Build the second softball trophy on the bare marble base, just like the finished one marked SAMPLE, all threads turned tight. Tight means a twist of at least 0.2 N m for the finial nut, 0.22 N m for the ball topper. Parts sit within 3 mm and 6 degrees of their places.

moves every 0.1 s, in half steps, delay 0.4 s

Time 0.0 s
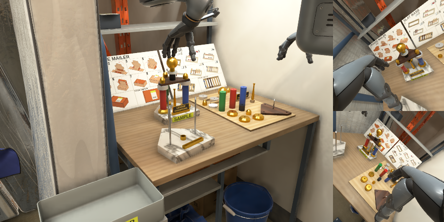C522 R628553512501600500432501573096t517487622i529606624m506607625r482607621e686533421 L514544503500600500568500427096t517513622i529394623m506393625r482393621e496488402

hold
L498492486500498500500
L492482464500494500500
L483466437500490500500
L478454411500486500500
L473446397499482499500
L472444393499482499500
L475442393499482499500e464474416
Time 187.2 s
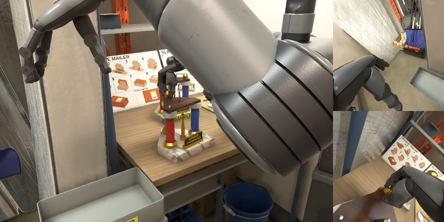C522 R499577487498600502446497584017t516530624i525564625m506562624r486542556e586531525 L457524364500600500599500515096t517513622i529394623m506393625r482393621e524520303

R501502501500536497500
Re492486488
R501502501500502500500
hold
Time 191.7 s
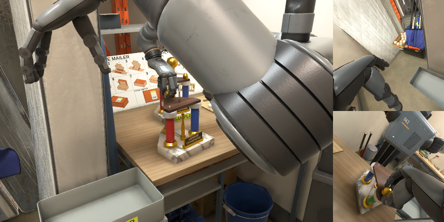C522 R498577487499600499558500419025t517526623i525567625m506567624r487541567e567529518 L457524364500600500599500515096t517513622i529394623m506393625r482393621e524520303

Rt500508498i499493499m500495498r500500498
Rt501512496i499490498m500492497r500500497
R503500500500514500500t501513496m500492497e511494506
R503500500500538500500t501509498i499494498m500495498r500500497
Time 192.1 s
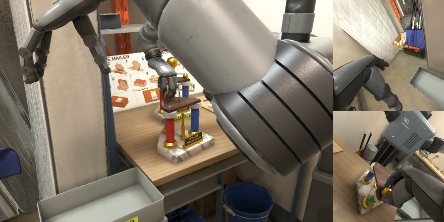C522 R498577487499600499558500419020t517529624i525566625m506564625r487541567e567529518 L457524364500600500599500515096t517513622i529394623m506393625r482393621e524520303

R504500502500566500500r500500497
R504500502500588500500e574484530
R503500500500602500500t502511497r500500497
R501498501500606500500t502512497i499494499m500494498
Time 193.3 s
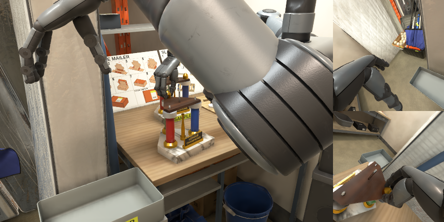C522 R499577487500600501423500436017t517531623i525565625m506563624r487542557e600518525 L457524364500600500599500515096t517513622i529394623m506393625r482393621e524520303

R499500501500590500500
R499500501500598500500
R499500501501604501500
R499500501501606501500
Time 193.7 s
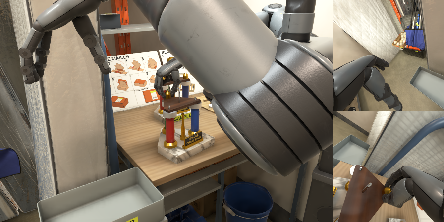C522 R499577487499600501401499489017t517531624i525565625m506563624r486542557e606514524 L457524364500600500599500515096t517513622i529394623m506393625r482393621e524520303

R497498503500608500500e399490479
R498500504500606500500e400474465
R500500503500606500500e405468457
R500500503501602499500e417450446
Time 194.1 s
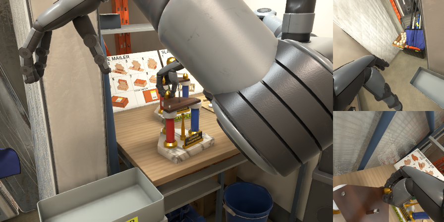C522 R499577487499600501419499559017t517530624i525564625m506563624r486542557e596517525 L457524364500600500599500515096t517513622i529394623m506393625r482393621e524520303

R500500503501584499500e440432441
R501500504500560500500e461438446
R503500503499532499500
hold
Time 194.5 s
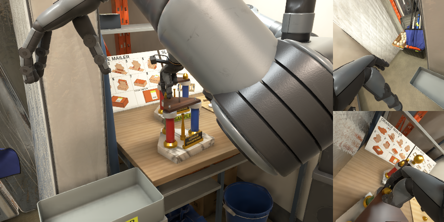C522 R498577486499600500476500597017t517530624i525564625m506562624r486542557e575513518 L457524364500600500599500515096t517513622i529394623m506393625r482393621e524520303

Rt503514496
R503500503500500500500
hold
hold
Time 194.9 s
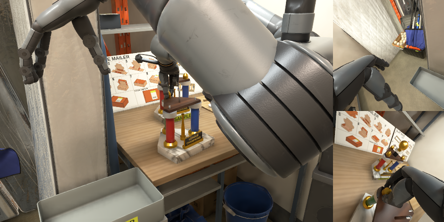C522 R498577486500600501522499598017t516530624i525563625m506562624r486542557e566503508 L457524364500600500599500515096t517513622i529394623m506393625r482393621e524520303

R500500503499498501500t501510497i500496499m500497499
R500498503499494501500t500503500i500499500m500499500
R501498501497486500500t500499500i500501500m500501500
R501500501499478499500t500499500i500501500m500502500
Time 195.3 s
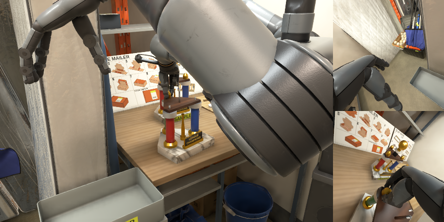C522 R498577486500600501522499597017t517529624i525563625m506562624r486542557e565503508 L457524364500600500599500515096t517513622i529394623m506393625r482393621e524520303

R501500501500464500500t500499500i500502500m500502500
R501500501500448500500t500499500i500503500m500503500e538492517
R501500501500426500500t500495499i501506500m500506500r500499502
R501500499500408500500r500499505
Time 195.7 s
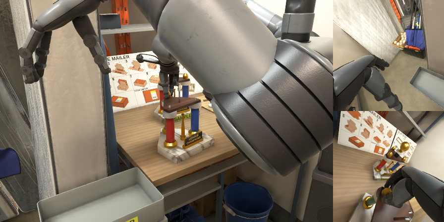C522 R498577486500600500515500599020t517527624i525564625m506563625r486542557e567502509 L457524364500600500599500515096t517513622i529394623m506393625r482393621e524520303

R503502500499398499500m500504500r500498506e592512540
R503502500497396500500t500499500r500498506
R501500499499396501500t500501500r500499505e598520529
R501500499500396500500r500500504
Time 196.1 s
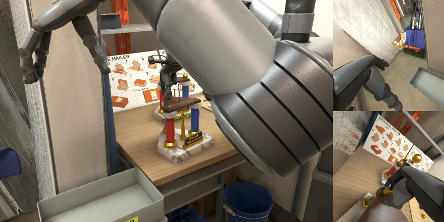C522 R498577487500600501470499595028t517524624i525569625m506568625r487542558e574502513 L457524364500600500599500515096t517513622i529394623m506393625r482393621e524520303

R501498501500398500500
R501500501499400501500e551496499
R501500501499412501500
R499498501499424501500
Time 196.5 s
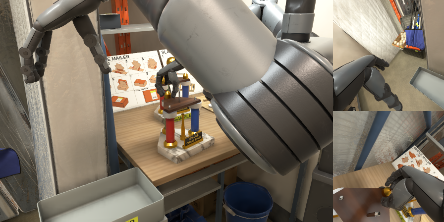C522 R498577487500600501412499548032t517522623i526571625m506570625r487540565e594505520 L457524364500600500599500515096t517513622i529394623m506393625r482393621e524520303

R497498503499430501500
R497498500500428500500e484538515
R500498500500424500500e474568524
R501500501499416499500
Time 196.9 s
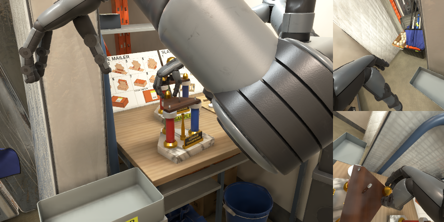C522 R499577487499600502402500481031t517523623i526571625m506570625r487540566e605505521 L457524364500600500599500515096t517513622i529394623m506393625r482393621e524520303

R501500501499406499500
R499500499500400500500
R499500499501396499500e413532491
R500500500501396499500
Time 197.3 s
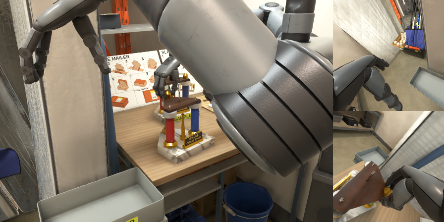C522 R499577487498600501421500438031t517523623i526571625m506570625r487540566e602512524 L457524364500600500599500515096t517513622i529394623m506393625r482393621e524520303

R500500500501396499500
R500502500501404499500e415516470
R499502501503424497500e432492468
R501500501503448497500
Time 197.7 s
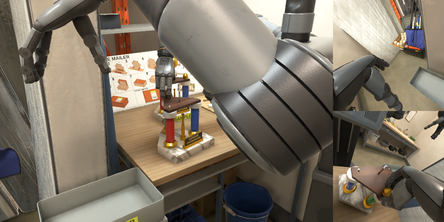C522 R499577487498600500492500400031t517523623i526571625m506570625r487540566e587522524 L457524364500600500599500515096t517513622i529394623m506393625r482393621e524520303

R501498501501474499500
hold
hold
R500500500503500500500
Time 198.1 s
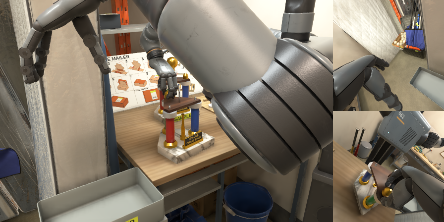C522 R498577487499600499552500415031t517523623i526571625m506570625r487540567e570525519 L457524364500600500599500515096t517513622i529394623m506393625r482393621e524520303

hold
hold
Rt500504500i500495500m500496500
R501500501m500495500
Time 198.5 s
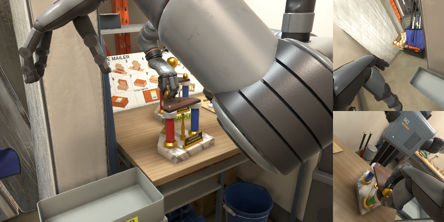C522 R499577487499600499558500419031t517523623i526571625m506570625r487540567e567525517 L457524364500600500599500515096t517513622i529394623m506393625r482393621e524520303

Rt500504500i499495500m500495500
Rt500504500i499494500m500495500
Rm500500499
Rt499503500m500501500
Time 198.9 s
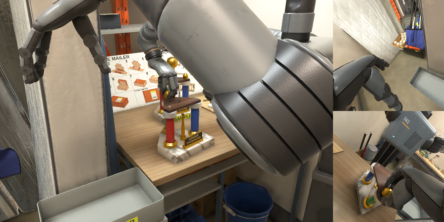C522 R499577487499600500558500419027t517525623i525568625m506568625r487540567e567524517 L457524364500600500599500515096t517513622i529394623m506393625r482393621e524520303

Rt500502499i500498499m500497499
Rt500506498i500496498m500494499r500500498
R500500500500508500500t501506498i500495498r500500497
R500500500500530500500t501507498
R500500500500556500500t501508498r500500497e542488519
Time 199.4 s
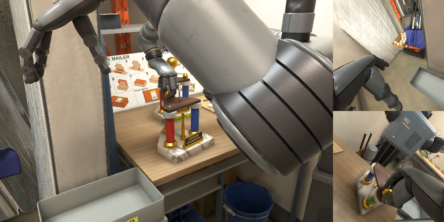C522 R499577487499600500558500419020t517528624i525564625m506566625r487540567e567524517 L457524364500600500599500515096t517513622i529394623m506393625r482393621e524520303

R500500500500582500500i500495499m500495498r500500497
R500500500500598500500t501509498i500494499
R501500501499606501500t501511497i499493498m500494497r500500497e594476525
R501500501499608501500m500494498
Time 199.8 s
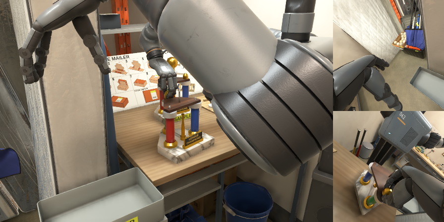C522 R499577487499600500545500411018t517529623i525563624m506564625r487540564e569525518 L457524364500600500599500515096t517513622i529394623m506393625r482393621e524520303

R500500500500608503500r500501497e590454504
R499500501501602501500
R500500503500586500500e550440484
R500500503499576501500r500501499e532426473
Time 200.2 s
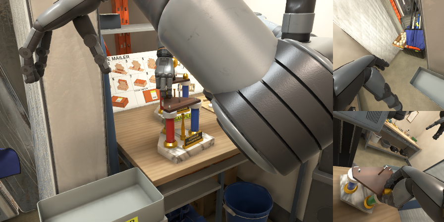C522 R499577487499600500474500403018t517530623i525563625m506564624r487540560e586520524 L457524364500600500599500515096t517513622i529394623m506393625r482393621e524520303

R498500504501572501500
R501500504501568501500e515456478 L500500503
R501500504501566501500
R501500504500568500500
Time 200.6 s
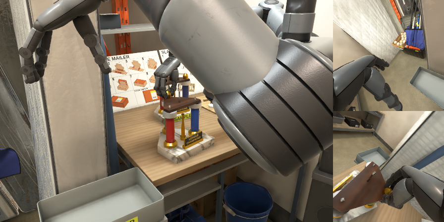C522 R499577487500600500418500443017t517530623i525563625m506564625r487541558e601510523 L457524364500600500599500515096t517513622i529394623m506393625r482393621e524520303

R500500503500578500500
R500500503501590501500
R501500504503598500500e441486489
R501500504501602499500
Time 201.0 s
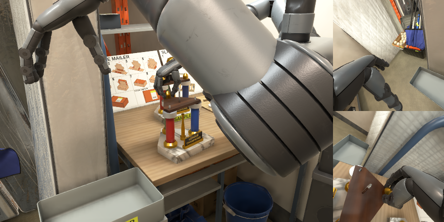C522 R499577486499600500401499490017t517530623i525563625m506564625r487542557e604500518 L457524364500600500599500515096t517513622i529394623m506393625r482393621e524520303

R501500504501606499500e408472465
R501500504501608501500
R501500504503606500500e404482452
R501500504501604499500
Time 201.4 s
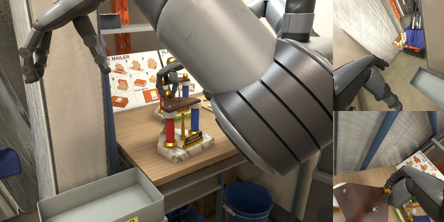C522 R498577486499600500416499554017t518530623i525563625m506564625r487542557e597499518 L457524364500600500599500515096t517513622i529394623m506393625r482393621e524520303

R503498503500590500500
R503498503500568500500e453502470
R503500500499538499500 L503498500
R503498500500514500500
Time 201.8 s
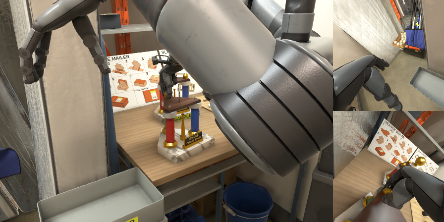C522 R498577486499600500479499598017t518529623i525562624m506563624r487542557e577494509 L457524364500600500599500515096t517513622i529394623m506393625r482393621e524520303

R503498500500502500500
hold
Rt500510498i500496499m500496498r500501499
R503498500500496500500t500504499i500498499m500498499
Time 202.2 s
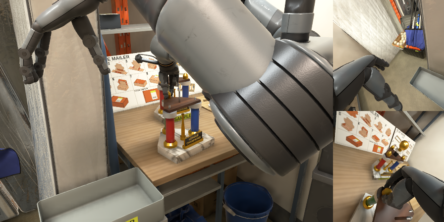C522 R498577486500600500522500598017t518529623i525562624m506563624r487542557e566495503 L457524364500600500599500515096t517513622i529394623m506393625r482393621e524520303

R503498500500494500500t500499500i500501500m500501500r500499500
R503498500500488500500t500499500i500501500m500501500r500499501
R501500499499480501500t500499500i500502500m500502500
R500500500499466501500t500498500i500502500m500503500
R500500500500452500500t500496500i500504500m500504500
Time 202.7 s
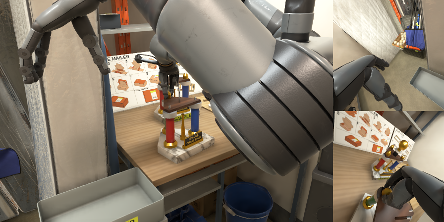C522 R498577486500600501522499598018t518528623i525562624m506563624r486543557e566495503 L457524364500600500599500515096t517513622i529394623m506393625r482393621e524520303

R500500500500430500500t500496500i500503500e553496528
R501500501500410500500t500498500i500504500m500504500r500499503
R503498500500400500500t499500500i500503500r500499505
R503500500499396499500r500498506e595518543
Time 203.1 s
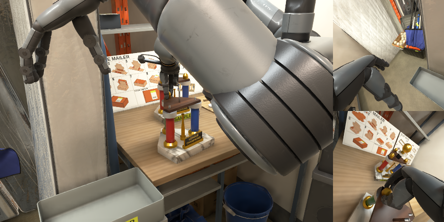C522 R498577486499600500507500600022t518526623i525565624m506565624r487542557e569494505 L457524364500600500599500515096t517513622i529394623m506393625r482393621e524520303

R503502500497396500500r500499506
R501500499499396501500i500501500e589524529 L500500500
R500500500499404501500
R500498500499412501500e548504505
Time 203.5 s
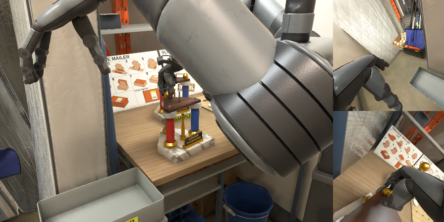C522 R498577487500600501448499585030t518523623i526569624m506570624r487541560e583496512 L457524364500600500599500515096t517513622i529394623m506393625r482393621e524520303

R501500501500418500500r500500501
R500500503500426500500e510484491
R497498503499434501500
R497498500500434500500e492530515
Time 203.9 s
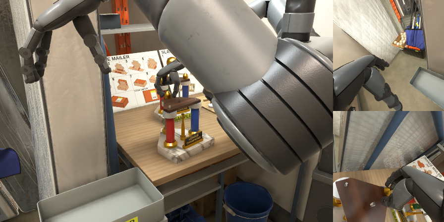C522 R499577487500600501404499527031t517523623i526570625m506570624r487540566e600500518 L457524364500600500599500515096t517513622i529394623m506393625r482393621e524520303

R500500500500430500500e490568534
R501502501500426500500e482584536
R501500501500418500500
R501500501499406499500
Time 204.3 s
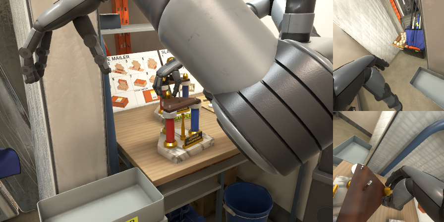C522 R499577487499600501403500477031t517523623i526571625m506570624r487540567e603498517 L457524364500600500599500515096t517513622i529394623m506393625r482393621e524520303

R499500499499398499500
R499500499501396499500e411538492
R500500500501396499500
R500500500501396499500e406518472
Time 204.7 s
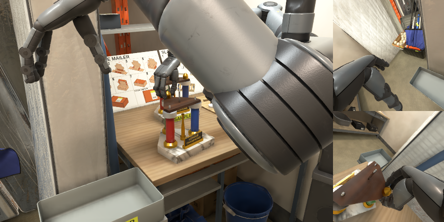C522 R499577487498600501433500426031t517523623i526571625m506570624r487540567e599513524 L457524364500600500599500515096t517513622i529394623m506393625r482393621e524520303

R500502500501406499500
R500500500503426497500
R501500501503450497500e457494477
R501500501503476500500
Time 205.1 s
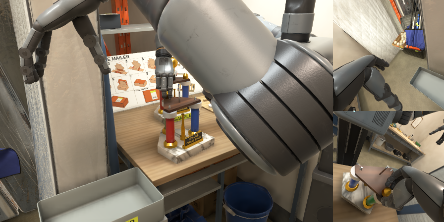C522 R499577487498600499503499400031t517523623i526571625m506570624r487540567e581522523 L457524364500600500599500515096t517513622i529394623m506393625r482393621e524520303

hold
hold
R500500503501500499500
hold
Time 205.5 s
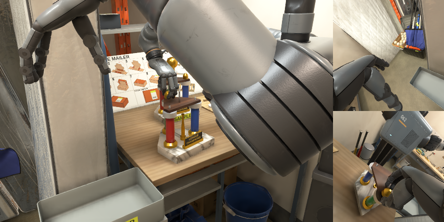C522 R499577487499600498556499417031t517523623i526571625m506570624r487540567e568524517 L457524364500600500599500515096t517513622i529394623m506393625r482393621e524520303

hold
Rt500504500i500496500m500495500
R501500499
Ri500496500
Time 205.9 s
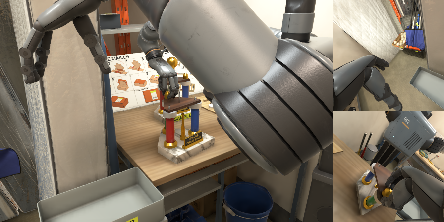C522 R499577487499600499558500419031t517523623i526571625m506570624r487540567e567523517 L457524364500600500599500515096t517513622i529394623m506393625r482393621e524520303

R500500500t500503500i500495500m500495500
Rt500503500m500495500
Ri500495500m500501500
Rt500499500i500499500m500499499
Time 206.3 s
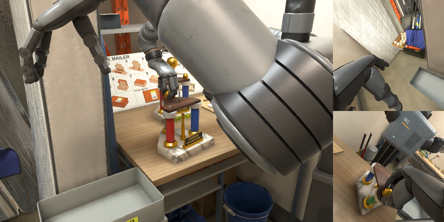C522 R499577487499600500558500419027t517525623i526569625m506568624r487540567e567523517 L457524364500600500599500515096t517513622i529394623m506393625r482393621e524520303

Rt500504499i500498499m500496498r500500499
Rt501509498i500497499m500494498r500500497
Ri500496499
R500500500500510500500r500500497
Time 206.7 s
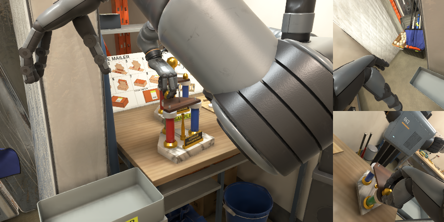C522 R499577487499600500558500419020t517527624i525563625m506565625r487540567e567523517 L457524364500600500599500515096t517513622i529394623m506393625r482393621e524520303

R500500500500532500500m500494498r500500497
R500500500500560500500r500500497e546488520
R503500500500584500500r500500497
R501500501501600501500e585474527
R500500500500606503500t501510497i500495498r500501497
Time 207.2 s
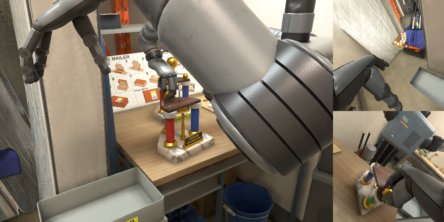C522 R499577487500600500556500417018t517529623i525563625m506564624r487540564e568523517 L457524364500600500599500515096t517513622i529394623m506393625r482393621e524520303

R501500501500608503500t501511497m500493498
R501500501499606501500i500494498r500501498e586456502
R500500503499600501500r500501499
R499500501501586501500r500501499e550446484
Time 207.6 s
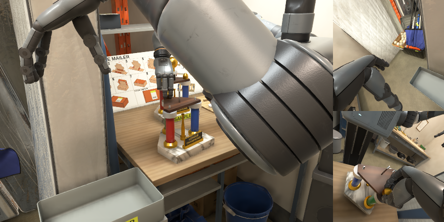C522 R499577487500600501492501400018t517529623i525563625m506564624r487540560e581520522 L457524364500600500599500515096t517513622i529394623m506393625r482393621e524520303

R500500503501574501500r500501499
R501500504500570500500e525454480
R500500503500570500500
R501500501501570501500e506476489 L500500503
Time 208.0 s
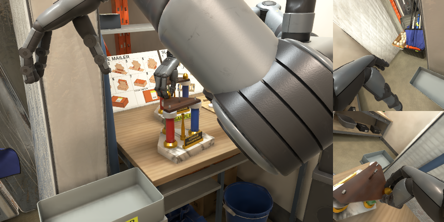C522 R499577487499600501431500428017t517530623i525563624m506564625r487541558e599511523 L457524364500600500599500515096t517513622i529394623m506393625r482393621e524520303

R501500501501572501500
R501500501500584500500
R500500503500594500500
R500500503501600501500e435482486
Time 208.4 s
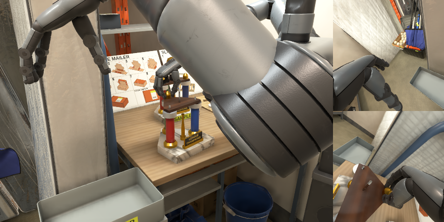C522 R498577487500600501404500473017t517530623i525563624m506563625r487542557e604502519 L457524364500600500599500515096t517513622i529394623m506393625r482393621e524520303

R500498503501604501500
R500498503500606500500e405472462
R500498503500606500500
R500498503501606499500e406486451
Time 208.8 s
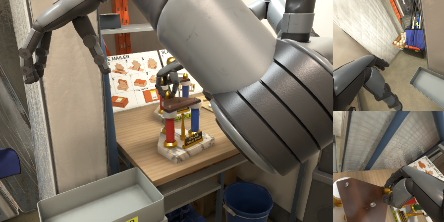C522 R498577486500600500409500542017t517530623i525563624m506563625r487542557e599501519 L457524364500600500599500515096t517513622i529394623m506393625r482393621e524520303

R501498501501602499500
R501498501501584501500
R501498501500558500500
R503498500500530500500
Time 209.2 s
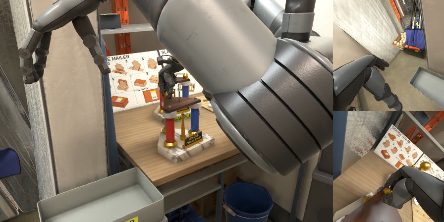C522 R498577486499600500466500594017t517529623i525563624m506563625r487542557e580495512 L457524364500600500599500515096t517513622i529394623m506393625r482393621e524520303

Rt500510497i500496499m500496498r500501500 L503498500
Rt500508498i500497499
Rt500509497
Rt500507498m500497499
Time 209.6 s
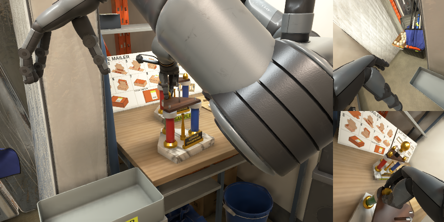C522 R498577486500600500520500598017t517529623i525562624m506562625r487542557e567496504 L457524364500600500599500515096t517513622i529394623m506393625r482393621e524520303

R501498501500498500500t500502500i500499500m500499500
R501498501500494500500t500499500i500501500m500501500
R503498500500486500500t500499500m500501500e510492502
R503498500500476500500t500499500i500502500m500502500
R500500500500462500500t500498500i500503500m500503500
R500500500500446500500t500496500i500504500m500504500
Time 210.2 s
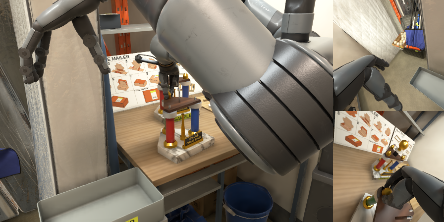C522 R498577486500600500522500598018t517528623i525563624m506563625r486543557e566496504 L457524364500600500599500515096t517513622i529394623m506393625r482393621e524520303

R501500501500424500500e560498532
R503500500500406500500t500499500i500503500m500504500r500498504
R501500499500398500500i500502500r500497506
R503502500497398500500i500502500r500498507e596520542
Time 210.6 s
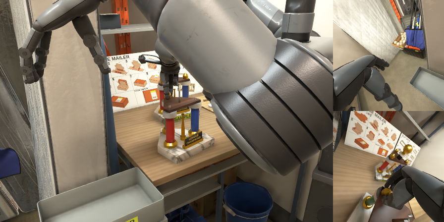C522 R498577486500600501504499600023t517526623i525565624m506565625r486543557e569495505 L457524364500600500599500515096t517513622i529394623m506393625r482393621e524520303

R503500500497398500500r500499505
R501500499500398500500t500499500r500500504
R500500500500402500500e563516512
R501500501499408501500e544494498
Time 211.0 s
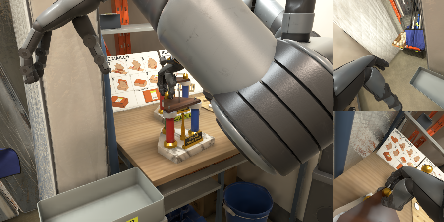C522 R498577487500600501442499582030t517523623i526569624m506570625r487541560e584497514 L457524364500600500599500515096t517513622i529394623m506393625r482393621e524520303

R500498503499418501500r500500501
R498498504499430501500
R497500503500436500500e494512505
R497500500500432500500e489546524
